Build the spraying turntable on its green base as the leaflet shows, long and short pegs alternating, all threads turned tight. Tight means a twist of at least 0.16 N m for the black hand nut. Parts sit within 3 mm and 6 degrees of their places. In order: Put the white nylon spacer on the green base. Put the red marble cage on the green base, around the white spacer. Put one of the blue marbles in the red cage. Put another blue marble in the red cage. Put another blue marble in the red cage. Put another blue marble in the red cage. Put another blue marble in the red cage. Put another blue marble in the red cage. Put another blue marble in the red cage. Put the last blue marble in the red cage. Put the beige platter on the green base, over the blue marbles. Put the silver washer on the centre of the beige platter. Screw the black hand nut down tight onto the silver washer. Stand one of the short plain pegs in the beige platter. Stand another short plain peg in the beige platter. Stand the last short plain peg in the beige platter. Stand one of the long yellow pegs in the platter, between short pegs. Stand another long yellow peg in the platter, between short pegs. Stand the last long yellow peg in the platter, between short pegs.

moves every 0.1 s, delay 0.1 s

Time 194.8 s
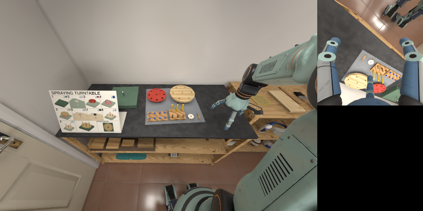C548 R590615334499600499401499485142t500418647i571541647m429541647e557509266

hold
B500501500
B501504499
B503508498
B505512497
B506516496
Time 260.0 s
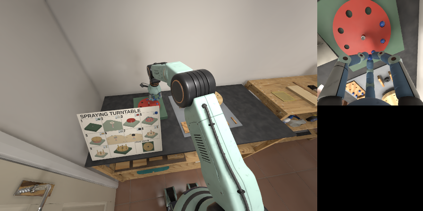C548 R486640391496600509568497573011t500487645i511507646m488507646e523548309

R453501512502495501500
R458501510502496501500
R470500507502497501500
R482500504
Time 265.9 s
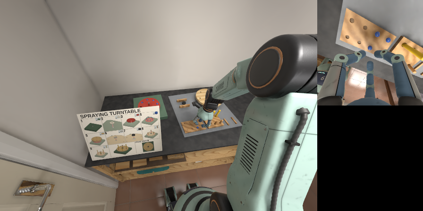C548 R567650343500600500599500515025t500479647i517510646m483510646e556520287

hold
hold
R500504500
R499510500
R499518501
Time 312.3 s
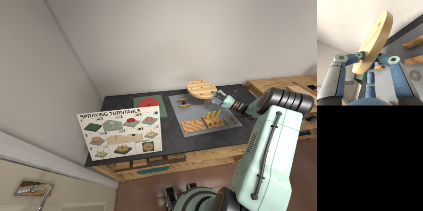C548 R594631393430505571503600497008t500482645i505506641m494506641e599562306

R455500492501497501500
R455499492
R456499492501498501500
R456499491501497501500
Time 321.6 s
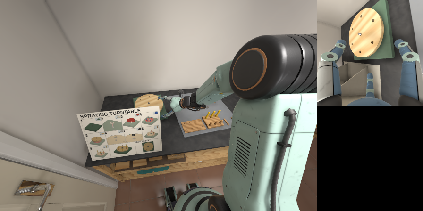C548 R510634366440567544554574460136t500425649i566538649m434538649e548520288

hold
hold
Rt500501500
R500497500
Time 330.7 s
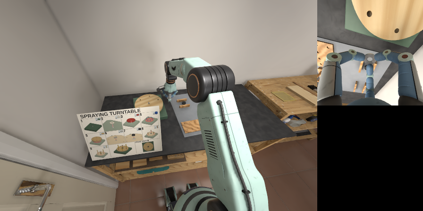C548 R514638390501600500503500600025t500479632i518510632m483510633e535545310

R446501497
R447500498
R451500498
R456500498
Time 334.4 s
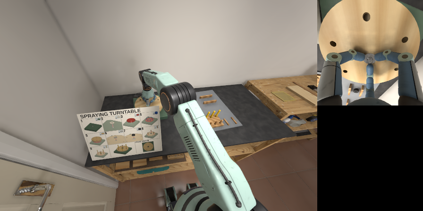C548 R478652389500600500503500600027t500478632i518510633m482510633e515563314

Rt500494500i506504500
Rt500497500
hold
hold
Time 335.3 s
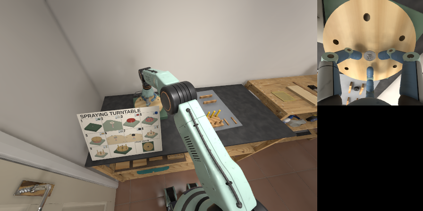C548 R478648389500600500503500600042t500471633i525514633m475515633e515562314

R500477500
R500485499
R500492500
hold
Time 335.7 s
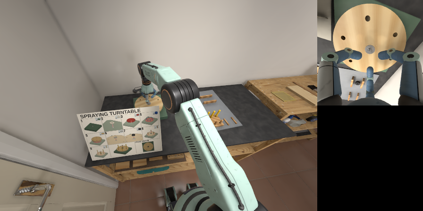C548 R478639389500600500503500600042t500471633i525514633m475515633e515558312

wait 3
Rt500498502i502501502m498501502
Rt500488510i512507510m489507510
Rt500473514i528517515m472516515
Rt500455512i537522512m463521512
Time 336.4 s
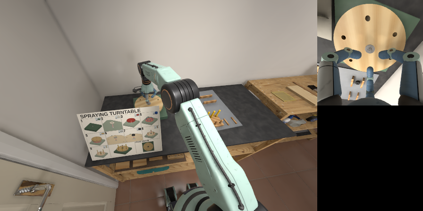C548 R478639389500600500503500600050t500467636i528516636m471516636e515558312

Rt500463505i533519504m467519504
Rt500476499i521512499m480512498
Rt500490498
hold
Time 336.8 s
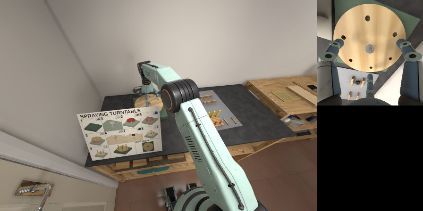C548 R478639389500600500503500600140t500422648i568539648m432539648e515558312

hold
R500494500
R503489500500499499500t500506500i494497500m505497500
R516491502500497496500t500512500i489494500m511493500
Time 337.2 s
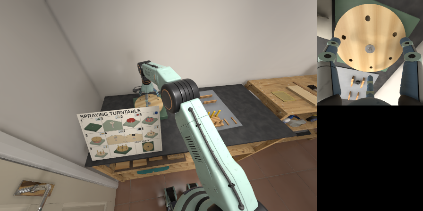C548 R478638389500600500503500600142t500418647i571541647m430541646e516558312

R531495505499494493500t500511499m510494500
R542498508499492491500t500509499i492495499m510494500
R547499508499491490500t500506500i491495500m510494500
R550500508498491489500t500505500i491494500m510494500
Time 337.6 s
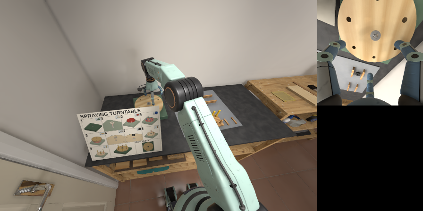C548 R490635391509600500495501600122t500431646i560535647m441534647e519556313

R551500508497491489500t500505500i490494500m510494500
R550501508497491489500t500507500i491494500m510494500
R550501508497491489500t500508500i490494500m510495500
R550500509497491489500t500509500i492495500m504498500
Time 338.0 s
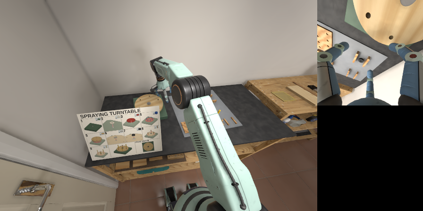C548 R512635395524597498481506598099t500438647i548528647m453527647e525556315

R550500509497491488500t500509500i496498500m504498500
R551500509496491488500t500509500i497498500
R549502508495491489500t500497500m502499500
R545509507496492490500t500502500i492496499m507496499
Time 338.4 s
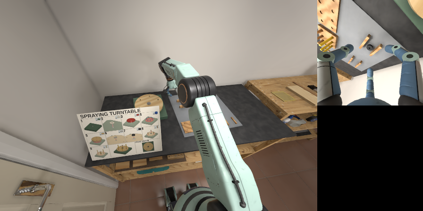C548 R535635399540592498469515594081t500449647i541524647m459524647e531558318

R539517507497494491500t500504500i499500500m500499500
R527525505497496493500t500505500i497499500m503498500
R516530503498497496500t500504500i503502500m497502500
R507525502i502501500
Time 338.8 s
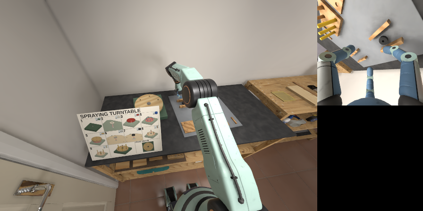C548 R552642402551586497463525590074t500452647i538522647m462522646e535564321

R502516500
R500509500500500499500
hold
hold
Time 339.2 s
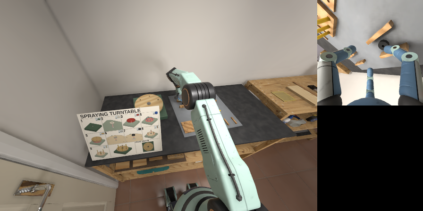C548 R554650402553585497462526589076t500454647i539523647m460523646e536568323

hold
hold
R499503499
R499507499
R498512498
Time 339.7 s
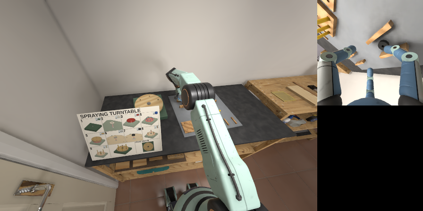C548 R554650402553585497462526589076t500454647i539523647m460523646e536568323

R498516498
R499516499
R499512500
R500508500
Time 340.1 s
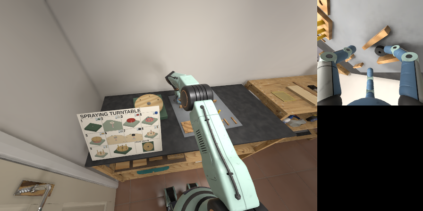C548 R554656401553585497462527589076t500454647i539523647m460523646e535571323

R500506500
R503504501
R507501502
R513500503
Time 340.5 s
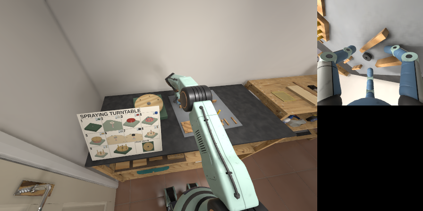C548 R554659401553585497463527589076t500454647i539523647m460523646e535573324

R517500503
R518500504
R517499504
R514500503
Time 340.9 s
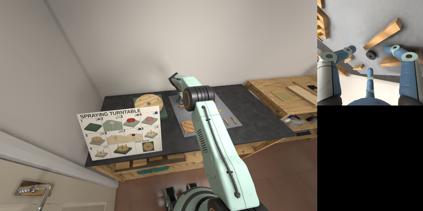C548 R560659403553585497462527589076t500454647i539523647m460523646e538573325

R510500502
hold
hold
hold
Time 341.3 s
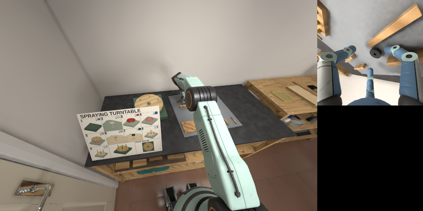C548 R565659404553585497462527589076t500454647i539523647m460523646e541574325

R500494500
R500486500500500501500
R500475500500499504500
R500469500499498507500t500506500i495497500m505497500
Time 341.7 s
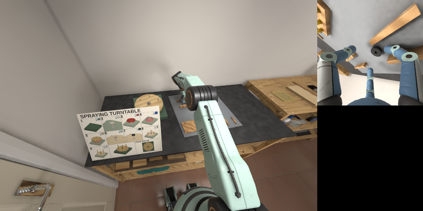C548 R565656404553585497462526589076t500454647i539523647m460523646e541572324

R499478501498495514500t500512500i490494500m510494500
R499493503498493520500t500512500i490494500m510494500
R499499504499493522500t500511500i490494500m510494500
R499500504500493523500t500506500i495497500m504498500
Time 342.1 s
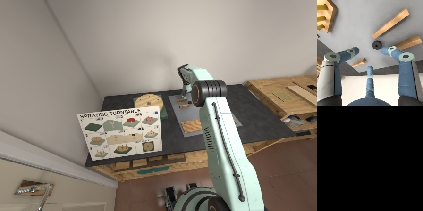C548 R564648405535594498452520585058t500464647i532518647m468519646e546564322

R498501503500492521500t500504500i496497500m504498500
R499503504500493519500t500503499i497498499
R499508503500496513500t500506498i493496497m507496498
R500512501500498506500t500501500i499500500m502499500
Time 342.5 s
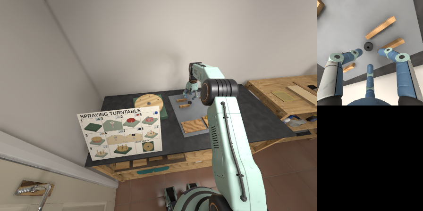C548 R562648406505600500439503580044t500471647i526515647m473516646e554563322

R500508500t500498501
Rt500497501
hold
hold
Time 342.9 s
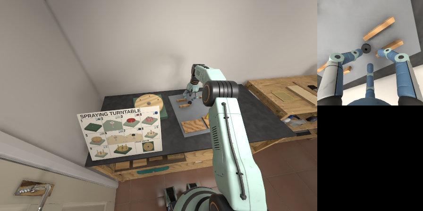C548 R562651407500600500438500578042t500471647i525514647m475514646e556565323

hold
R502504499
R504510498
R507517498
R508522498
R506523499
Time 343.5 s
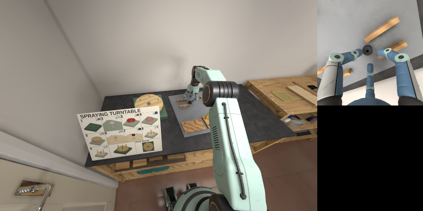C548 R564655406500600500438500578042t500471647i525514647m475515646e557566323

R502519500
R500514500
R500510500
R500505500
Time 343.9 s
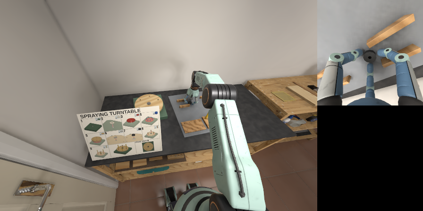C548 R565664406500600500438500578042t500471647i525514647m475515646e558570324

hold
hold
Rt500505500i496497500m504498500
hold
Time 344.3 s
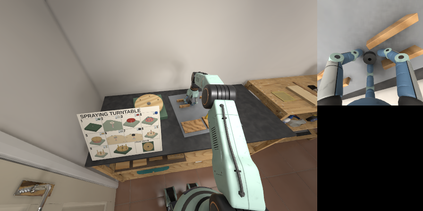C548 R565665406500600500438500578042t500471647i524514647m475514646e558571324

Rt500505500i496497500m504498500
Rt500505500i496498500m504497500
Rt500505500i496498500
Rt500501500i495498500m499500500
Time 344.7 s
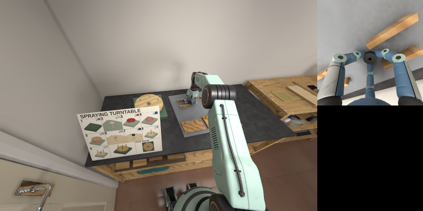C548 R565665406500600500438500578031t500477647i520511647m480512647e558571324

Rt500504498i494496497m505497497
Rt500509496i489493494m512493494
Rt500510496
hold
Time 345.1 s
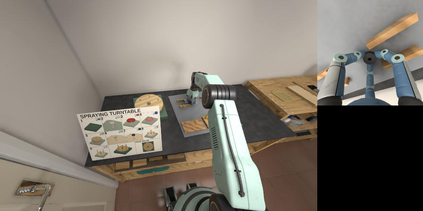C548 R565665406500600500438500578028t500478647i518511646m480511646e558571324

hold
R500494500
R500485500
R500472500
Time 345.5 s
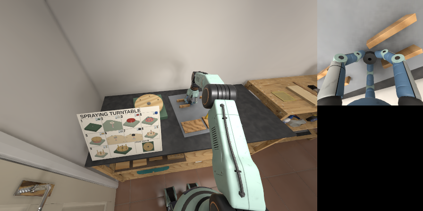C548 R565663405500600500438500578028t500478647i518511646m481511646e557570324

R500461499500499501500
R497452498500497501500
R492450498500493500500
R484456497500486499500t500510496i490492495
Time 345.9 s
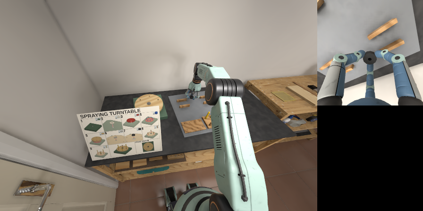C548 R564646405499600501435499576028t500478647i518511646m481511646e557562321

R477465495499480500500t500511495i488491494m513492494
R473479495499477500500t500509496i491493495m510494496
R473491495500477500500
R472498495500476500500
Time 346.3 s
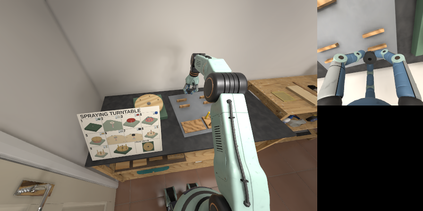C548 R554633403500600500415499553028t500478646i518510646m481511646e553554318

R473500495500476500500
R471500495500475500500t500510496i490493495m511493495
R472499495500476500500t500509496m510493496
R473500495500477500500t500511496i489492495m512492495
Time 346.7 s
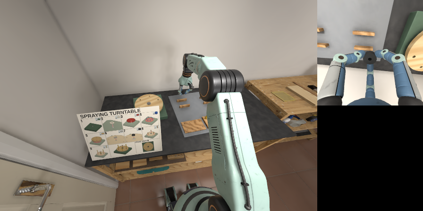C548 R542632401499600501402499519028t500478646i518510646m481512646e547550316

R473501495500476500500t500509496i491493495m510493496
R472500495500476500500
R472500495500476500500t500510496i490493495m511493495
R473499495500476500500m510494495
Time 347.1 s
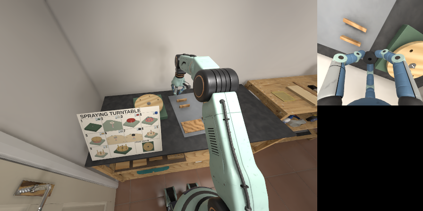C548 R530633399499600500402499483028t500478646i518510646m481511646e541549314

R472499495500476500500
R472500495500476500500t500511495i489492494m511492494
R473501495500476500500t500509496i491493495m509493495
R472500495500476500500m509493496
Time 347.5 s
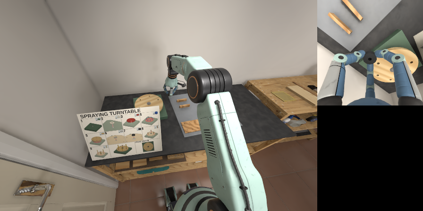C548 R517632396499600500415500448028t500478646i518510646m481511646e536548313

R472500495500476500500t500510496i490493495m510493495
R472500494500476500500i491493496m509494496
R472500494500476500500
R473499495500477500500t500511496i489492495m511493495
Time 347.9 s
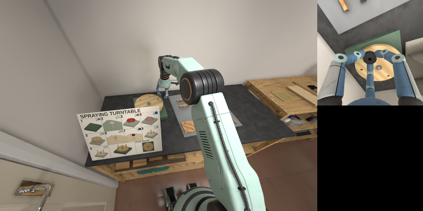C548 R505632394499600500439500421028t500478646i519510646m481511646e530549312

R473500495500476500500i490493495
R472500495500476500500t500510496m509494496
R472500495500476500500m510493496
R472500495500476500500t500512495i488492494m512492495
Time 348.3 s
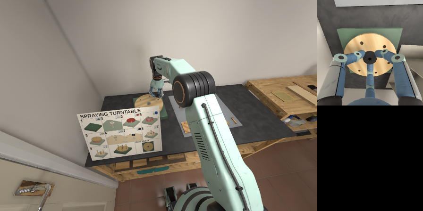C548 R493632391499600500472500404028t500478646i519510646m481511646e525551312

R473500495501477500500t500513494i486491493m513491493
R474500495501478500500t500510496i491493495m509493495
R477500496500480500500t500511495i489492494m511492494
R484500498500486500500t500509496i491493495m509493496
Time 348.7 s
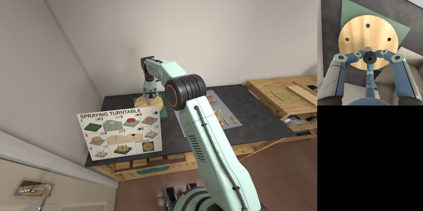C548 R481632389500600501506501400028t500478646i518510646m481511646e519553311

R490500499500491500500
R496500499t500510496
hold
hold
